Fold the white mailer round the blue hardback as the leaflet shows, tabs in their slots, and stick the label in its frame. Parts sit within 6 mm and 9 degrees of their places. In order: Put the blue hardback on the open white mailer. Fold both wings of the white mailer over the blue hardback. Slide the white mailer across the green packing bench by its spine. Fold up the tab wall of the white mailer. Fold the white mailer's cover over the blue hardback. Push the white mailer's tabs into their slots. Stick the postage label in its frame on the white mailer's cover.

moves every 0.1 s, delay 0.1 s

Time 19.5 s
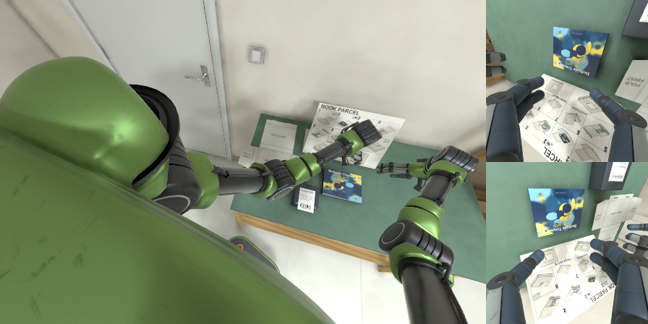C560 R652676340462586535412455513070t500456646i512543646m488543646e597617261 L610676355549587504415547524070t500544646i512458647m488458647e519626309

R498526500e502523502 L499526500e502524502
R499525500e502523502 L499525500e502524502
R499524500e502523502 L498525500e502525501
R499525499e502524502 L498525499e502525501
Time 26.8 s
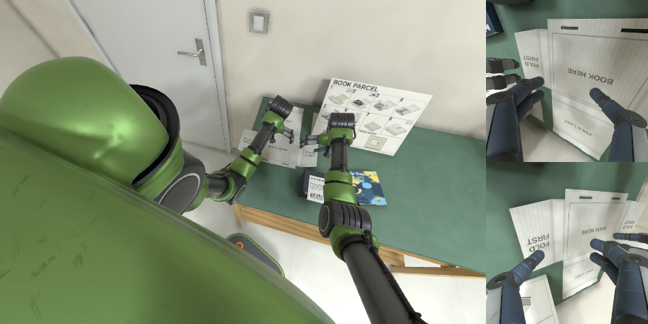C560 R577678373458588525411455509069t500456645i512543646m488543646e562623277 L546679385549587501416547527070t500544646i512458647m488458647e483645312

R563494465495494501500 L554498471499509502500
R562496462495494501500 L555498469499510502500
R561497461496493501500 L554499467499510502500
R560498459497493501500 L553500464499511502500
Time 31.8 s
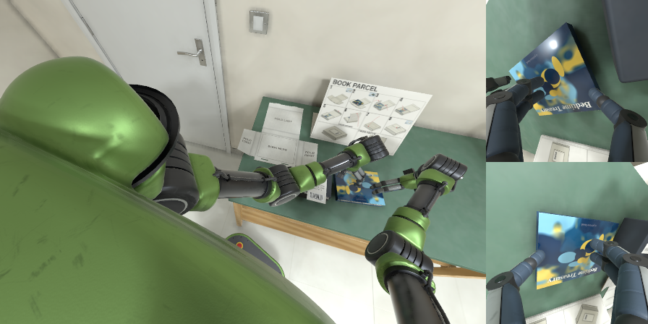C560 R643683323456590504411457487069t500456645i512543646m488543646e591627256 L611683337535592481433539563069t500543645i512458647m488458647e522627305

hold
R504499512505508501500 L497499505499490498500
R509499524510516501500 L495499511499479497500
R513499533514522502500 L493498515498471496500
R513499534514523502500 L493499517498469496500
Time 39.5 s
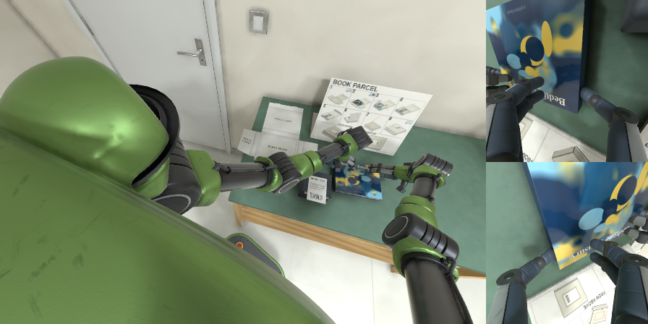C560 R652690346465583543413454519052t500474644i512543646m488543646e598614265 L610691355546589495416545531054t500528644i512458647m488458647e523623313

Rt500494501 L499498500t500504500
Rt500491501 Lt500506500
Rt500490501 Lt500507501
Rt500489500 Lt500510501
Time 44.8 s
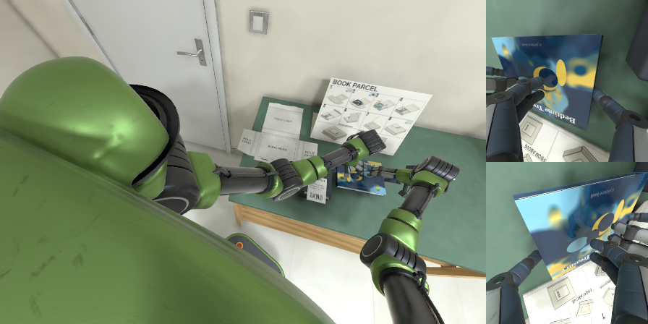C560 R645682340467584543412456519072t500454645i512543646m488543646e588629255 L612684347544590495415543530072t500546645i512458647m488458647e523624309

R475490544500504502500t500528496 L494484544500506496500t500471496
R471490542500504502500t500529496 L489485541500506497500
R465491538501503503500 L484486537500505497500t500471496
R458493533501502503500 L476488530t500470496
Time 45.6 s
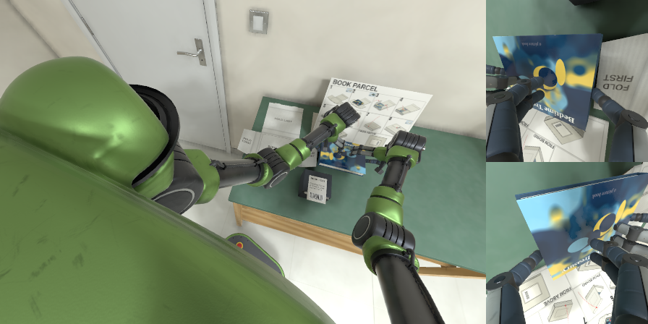C560 R627677362470584545414456526071t500455645i512543646m488543646e583623267 L594678372544589492417544535070t500545645i512458647m488458647e515626319

R432499521 L451496513
R432499521 L450496512t500470495
R432499520501498503500 L451496513
R433499520 L451496513500500497500
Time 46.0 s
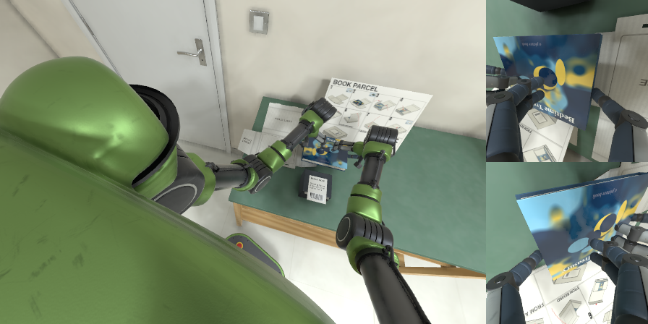C560 R608677368471584545414457526070t500455645i512543646m488543646e574627268 L575678377544589492417544535070t500545645i512458647m488458647e504635318

R434500519 L453497512
R435500519501498503500 L454498511
R436501518 L455499510
R437502518501497503500 L456501510500500498500
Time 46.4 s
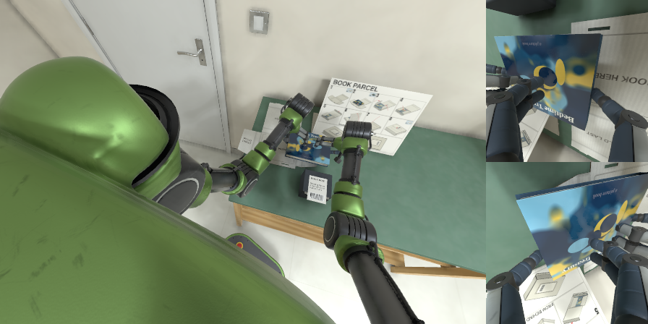C560 R590677373470584544414456525071t500455645i512543646m488543646e566628270 L557677383545589493417544534070t500544645i512458647m488458647e493640316

R438503517 L457503509
R439504517502497503500 L458504508500500498500
R441505516502497503500 L460505507499500497500
R445505514 L464504506499500497500
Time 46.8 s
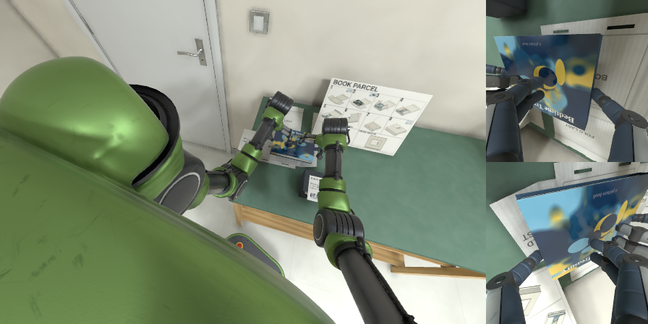C560 R572679378469584544413456524071t500455645i512543646m488543646e559628272 L539679387544589494416544533070t500544645i512458647m488458647e485644315

R451504512501497503500 L470503504500500497500
R461503509 L480502502500500498500
R470501507 L489501500
R478499505t500530495 L498500499
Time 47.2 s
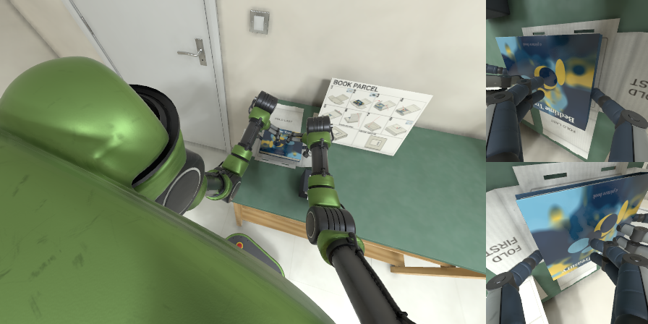C560 R561681381468585543413456522071t500455645i512543646m488543646e554626275 L527681390545589494416544532070t500544645i512458647m488458647e479646313

hold
hold
R488498502 Lt500471496
hold
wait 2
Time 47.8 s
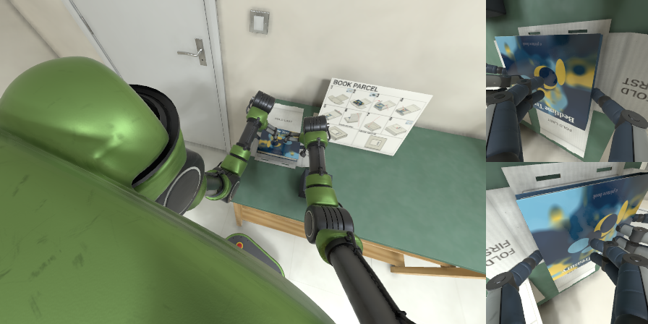C560 R558681382468584543413456522071t500455645i512543646m488543646e552626275 L525681390544590494416544531070t500545645i512458647m488458647e478646313

R488507501 L508508495
R488516501 L507517495
R487520500 L507521494
R488516501 L507517495
R489511501 L507512496
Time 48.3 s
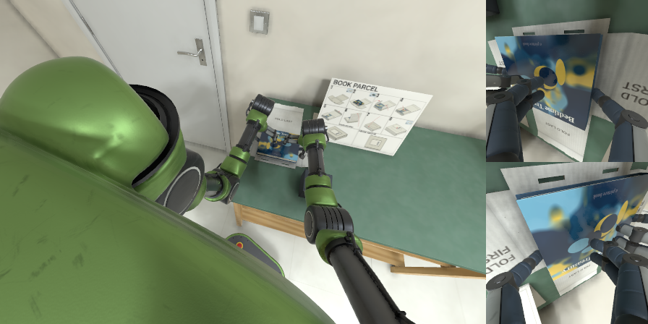C560 R558685382468584543413456522070t500455645i512543646m488543646e552626275 L525686390544590494416544532070t500545645i512458647m488458647e478646312

R491507502 L507508496
R494504501 L504505497
R497500500 L502501498
R500498499 L499499499
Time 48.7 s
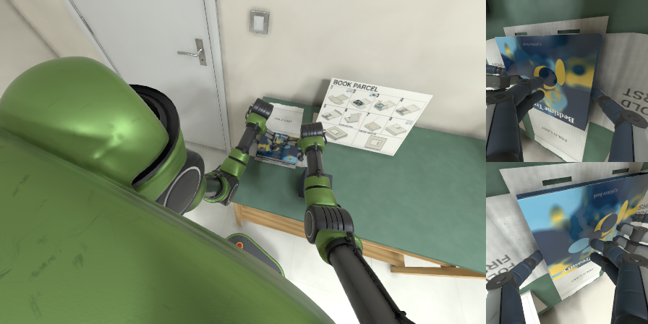C560 R558689382468584543413456522069t500457645i512543646m488543646e552626275 L525690390544589494416544532069t500544646i512458647m488458647e477647311

R502497499 L497498500
R504496499t500523496 L495497500t500477496
R504496498t500518497 L494496500t500481496
R503496498501499501500t500513498 L496496500t500486497
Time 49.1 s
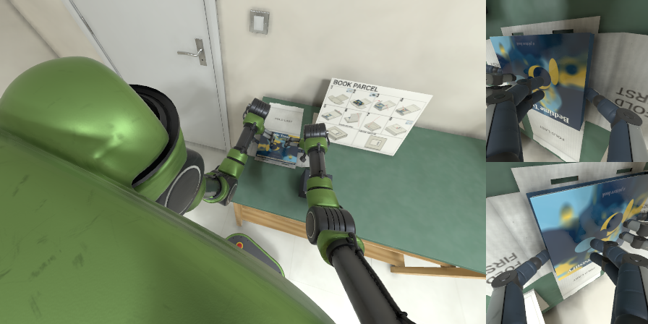C560 R561689381467584543413455522058t500468645i512543646m488543646e554626275 L522690391545589494416545532059t500534645i512458647m488458647e476647311

R501496499t500508498 L498497499t500491498
Rt500503499 Lt500496499
Rt500499500 Lt500499500
Rt500496501 Lt500503501
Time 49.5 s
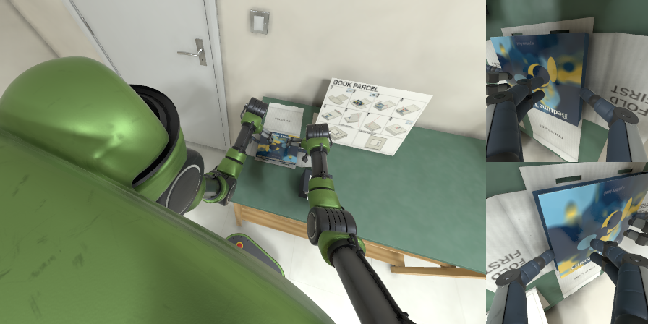C560 R562689381466584543413455521053t500473644i512543646m488543646e554627274 L521689391546589494417545532053t500528644i512458647m488458647e475647311

Rt500494501 Lt500506501
Rt500492501 Lt500508501
Rt500491500 L500499499t500509501
Rt500491500 Lt500510501
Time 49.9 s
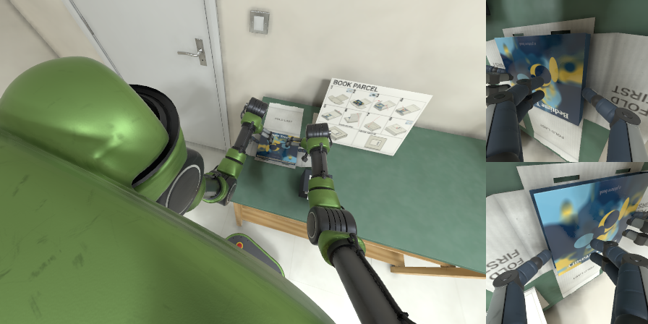C560 R562688381466583544414454521059t500466645i512543646m488543646e554626275 L521689391546588493417546532059t500533645i512458647m488458647e475647311

Rt500493500 Lt500508500
hold
hold
hold
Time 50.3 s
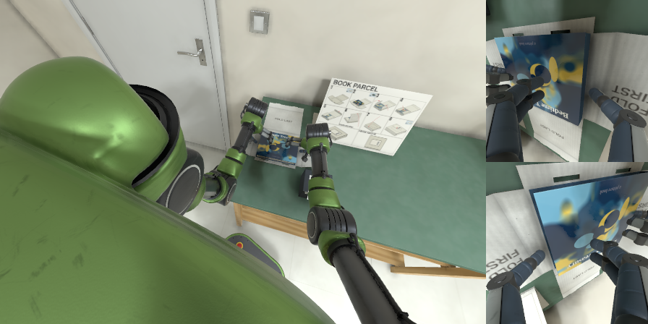C560 R562688381466583544414454521068t500457645i512543646m488543646e554626274 L521689391546588493417546532069t500543646i512458647m488458647e475647311

R501500498t500499500 L501499498
R502500498 L501499497
hold
hold
hold
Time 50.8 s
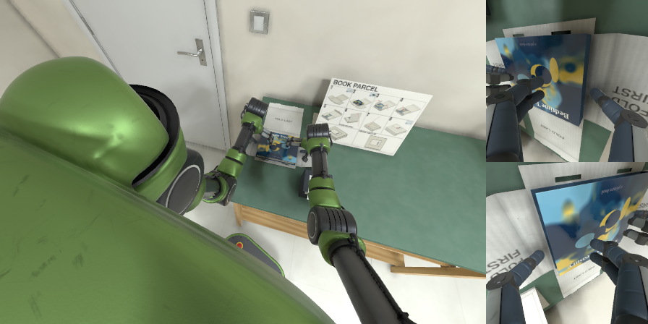C560 R562689381466583544414454521069t500456645i512543646m488543646e555626274 L521689391546588493417546532069t500544646i512458647m488458647e475647311

R506486497t500496500i500504500m500504500 L494486501t500504500i500495500m500495500
R513475495t500488500i500512500m500512500 L488474505501499499500t500513500i500487500m500487500
R521469492498501503500t500488500i500512500m500512500 L481465514506493497500t500512500
R527473489496503507500 L475467521511487493500
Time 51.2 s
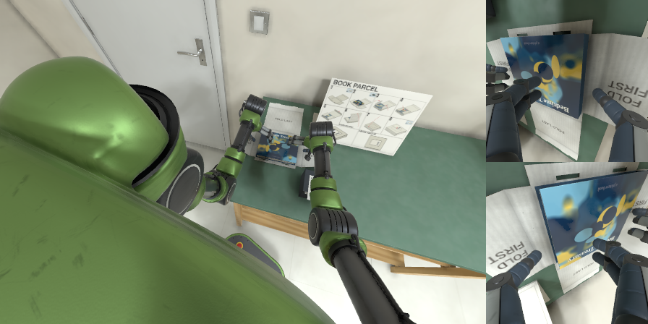C560 R565684380466583544414454521083t500449645i512549647m488549647e555627274 L519684392547588494417546532084t500551646i512450647m488450647e475647311

R533476487494504511500 L469472525511481488500
R538478484493505515500 L466480524508478484500
R539481482494505519500 L465488520502477480500
R538486480496505522500 L467496513498478479500
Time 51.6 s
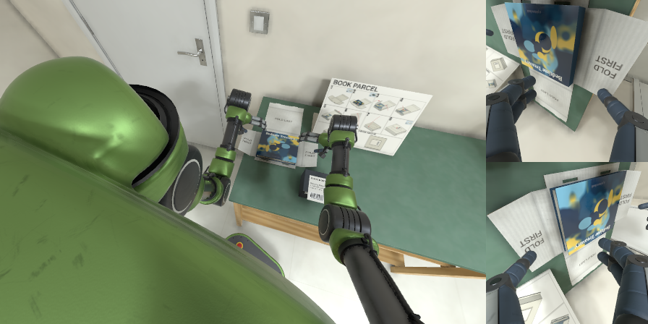C560 R576676376457581540422444528094t500444645i512555646m488555646e562625275 L509675401558580516419555519094t500556646i512445647m488445647e471648310

R533493481500505524500 L469502508494480477500
R528499482503505524500 L473505503491482477500
R521506485505506521500 L476506500490484478500
R515509489505506518500 L480505499490487481500
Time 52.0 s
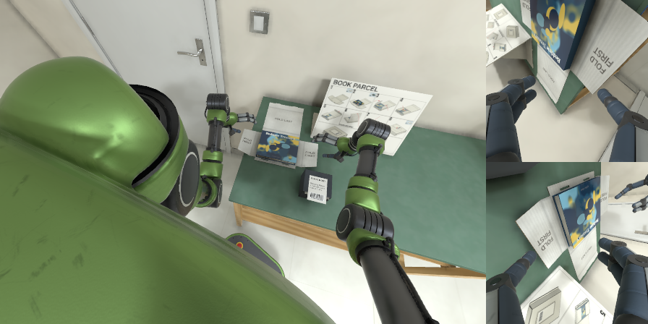C560 R586674370439566543442425532094t500444645i512555646m488555646e574622273 L499675404573564526435576496094t500556646i512445647m488445647e464649307

R509509493504506513500 L485503499493491486500
R506506495503504509500 L490502499495494490500
R503503496502502505500
L498500498498498497500
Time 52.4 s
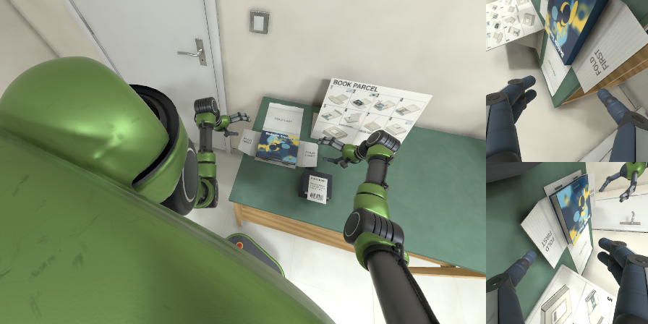C560 R590676368432554550456416532094t500444645i512555646m488555646e579623270 L494677404579553529450585483094t500556646i512445647m488445647e461650306

R500500498
hold
hold
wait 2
R498510499 L503511498
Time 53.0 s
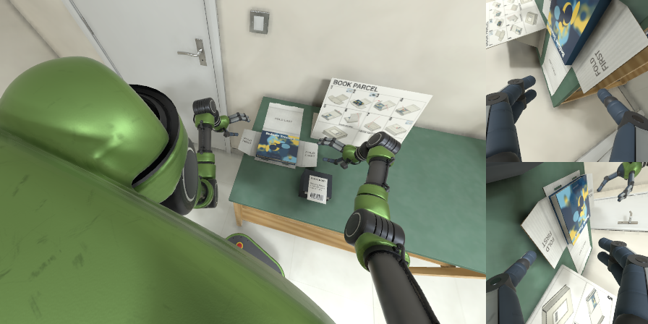C560 R590677368432553550457415532094t500444645i512555646m488555646e579623270 L493677404580552529451585481094t500556646i512445647m488445647e461650306

R496521500 L505522498
R492524500 L508526497
R489518501 L511521497
R486509502501501500500 L514511495
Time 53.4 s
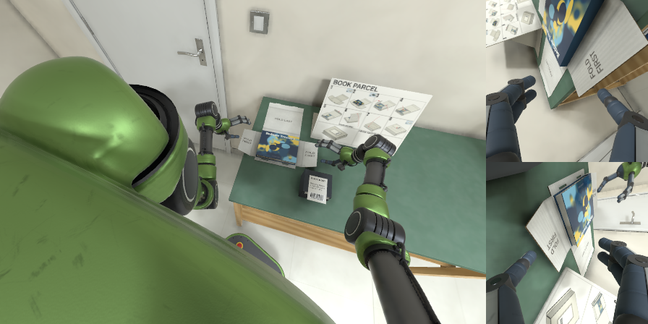C560 R589682369432553550457415532094t500444645i512555646m488555646e579622271 L495683404580552529451585481094t500556646i512445647m488445647e461650305

R484501503 L516502494
R485490502 L515489494
R487482502500500500500 L513478495
R487475502 L513472496
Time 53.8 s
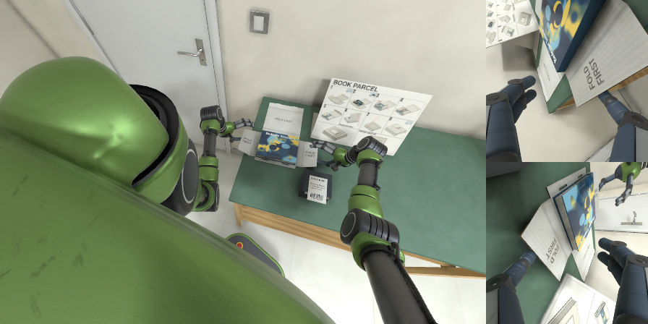C560 R584684370432553551458415531094t500443645i512555646m488555646e576624270 L500685403580552529451585481095t500556646i512445647m488445647e462650304

R485472502 L514470496
R482472503 L518471494
R479474504 L520473493
R475478504502500498500 L523477493t500498500
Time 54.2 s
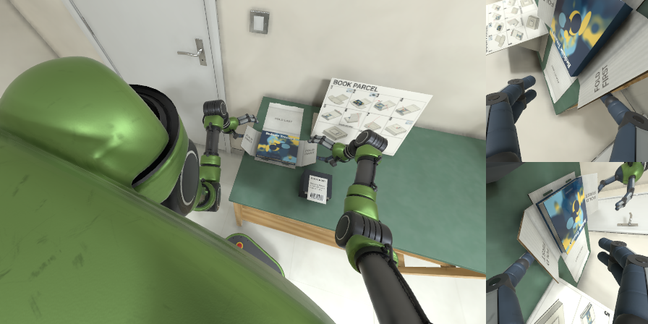C560 R579675371432553551457415532096t500442645i512555646m488555646e573626269 L505675402580553530451585481096t500558645i512445647m488445647e463650304

R472482503504500495500t500502501 L525481492500501501500
R470486502505500492500t500503501 L527485492
R468489502506499490500 L528489492499500502500t500497501
R467494503506500489500t500503501 L528492492499500502500
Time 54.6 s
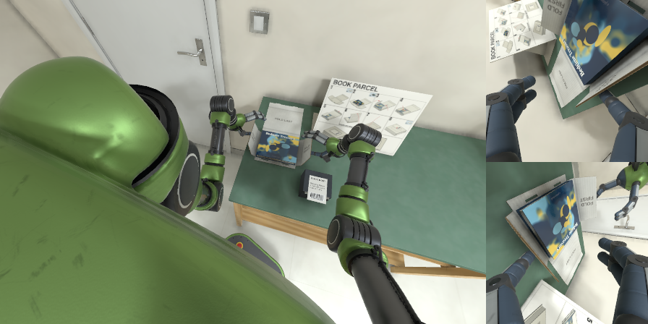C560 R570669373435555553453417529096t500442645i512555646m488555646e568630267 L513669400579554529450584482096t500558645i512445647m488445647e466650305

R466497503507500488500 L529495492499500502500
R467502503508500487500t500502500 L528499492499500502500t500498500
R467507502509500486500t500502500 L527503493499500502500t500498500
R470511500510499483500 L524506494499500503500
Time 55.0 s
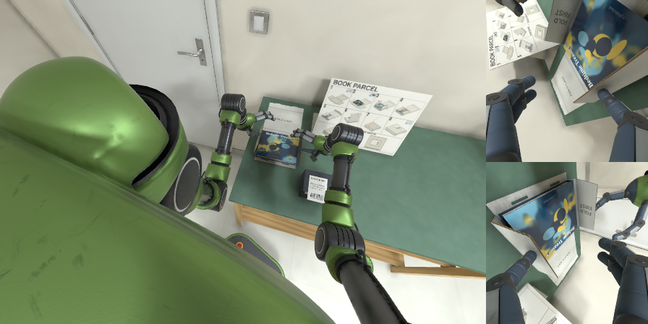C560 R559667374444560557441423523094t500444646i512555646m488555646e560635264 L523667397578556528447583480095t500557646i512445647m488445647e468650306

R472514499511500480500 L521508495499500503500
R475517497513500478500t500499500 L518510496499500504500
R478519497514500477500 L515511496499500504500
R481521496514500476500 L513512497499501504500
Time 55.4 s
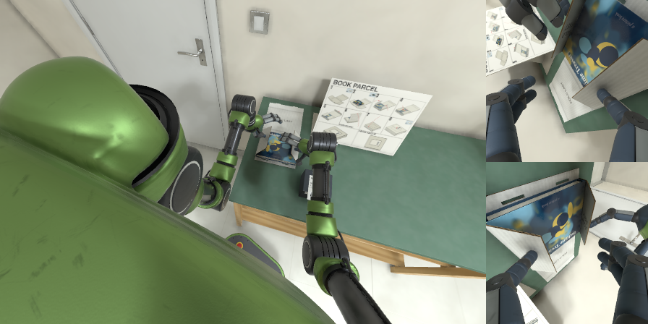C560 R550672375458564564424436514093t500445646i512555646m488555646e551640257 L530670396575560528444580479093t500555646i512445647m488445647e471649307

R484522496514500476500 L511513497498501504500
R486524496514500476500t500499500 L510513498498500504500t500501500
R489524497514499476500 L508512498498500504500
R491524497514499475500 L507511498498500504500
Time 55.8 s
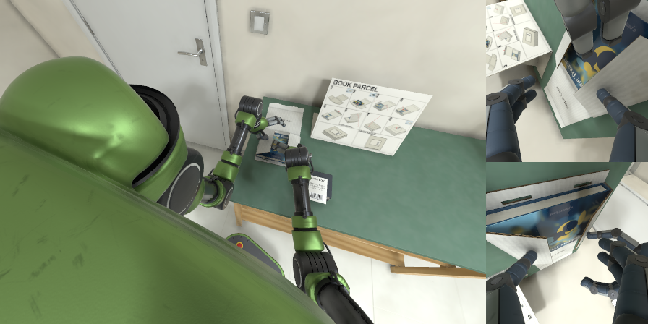C560 R544679374476562575409459505093t500445646i512555646m488555646e545645247 L534674395572565526439576478093t500555646i512445647m488445647e473649308

R492523497513499476500t500498500 L505511499498500504500
R491519498510500482500 L503509499499500503500
R490514500507500489500 L502506499t500502500
R492511501
